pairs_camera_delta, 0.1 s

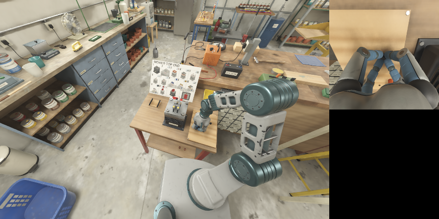R 245 130 810, 0 60 80, -45 -71 54, 10, tips 0 -17 157, 14 0 157, 0 13 157, -15 0 157. Base. Camera 747, 0 -60 -80

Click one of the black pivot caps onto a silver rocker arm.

position x=+0 y=+0 z=+1 rotation rx=+0.1 ry=+0.0 rz=+0.0 grip=-10 thumb thumb_x=+0 thumb_y=+6 thumb_z=-3 index index_x=-8 index_y=+0 index_z=-4 middle middle_x=+0 middle_y=-6 middle_z=-3 ring ring_x=+8 ring_y=+0 ring_z=-4 | base forward=+0 left=+0 turn_left=+0.0
